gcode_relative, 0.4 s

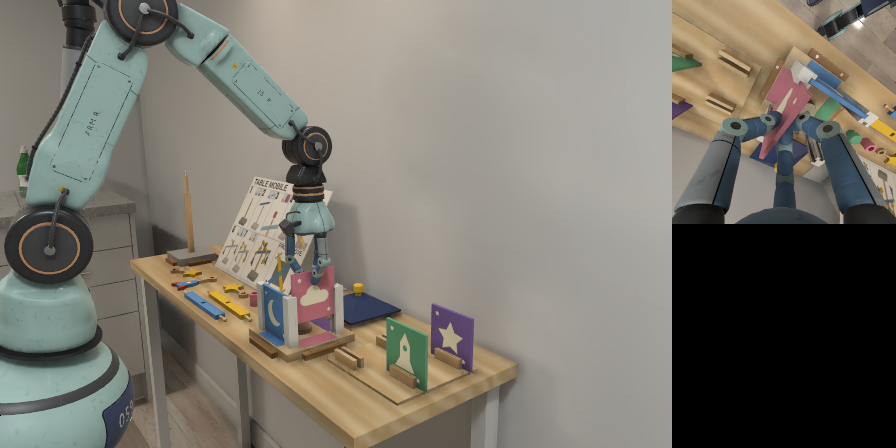R 378 135 147, 1 -2 -100, -51 86 -2, 1, tips 0 -10 146, 4 6 144, -6 5 144. Base. Camera 335 -856 462, 9 97 -21, 100 -10 -2

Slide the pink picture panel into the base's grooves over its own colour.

G91 G1 X0.4 Y0.0 Z-36.9 A0.0 B0.0 C0.0 S29.1
